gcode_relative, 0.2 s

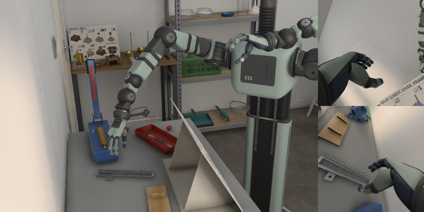R 635 -351 99, 0 0 -100, 99 12 0, 54, tips 12 6 105, 20 73 105, 6 73 105, -8 34 55. L 434 4 452, 59 -50 -64, -49 40 -77, 49, tips 12 -8 104, 17 -70 105, 4 -70 105, -11 -71 102. Base. Camera 1567 433 755, -78 -50 -37, -53 85 -4

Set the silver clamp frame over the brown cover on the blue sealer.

T1 G91 G1 X9.8 Y16.1 Z-30.1 A-0.1 B0.1 C11.2 S53.9
T2 G91 G1 X0.0 Y0.0 Z0.0 A0.0 B0.0 C0.0 S49.5
